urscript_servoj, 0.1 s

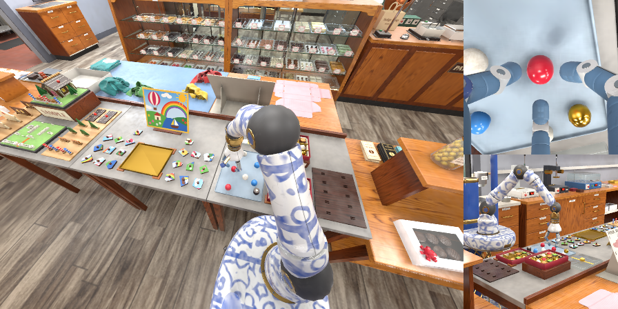R joints -41 36 -8 103 8 41 -13, 446 261 39, 0 0 -100, 76 65 0, 41, tips 0 -29 146, 25 15 147, -25 14 146. Torso joints 526. Base. Camera 12 169 714, 59 14 -80, 23 -97 0
servoj([-0.7077, 0.6270, -0.1479, 1.8021, 0.1344, 0.7227, -0.2188])
rq_move(181)
set_thumb([0.000, -0.029, 0.146])
set_index([0.025, 0.015, 0.147])
set_middle([-0.025, 0.014, 0.146])
set_torso([0.526])
set_base([0.000, 0.000, 0.0000])

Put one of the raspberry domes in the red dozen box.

servoj([-0.7054, 0.6377, -0.1454, 1.8028, 0.1361, 0.7113, -0.2206])
rq_move(185)
set_thumb([0.000, -0.026, 0.146])
set_index([0.023, 0.013, 0.147])
set_middle([-0.023, 0.013, 0.146])
set_base([0.000, 0.000, 0.0005])
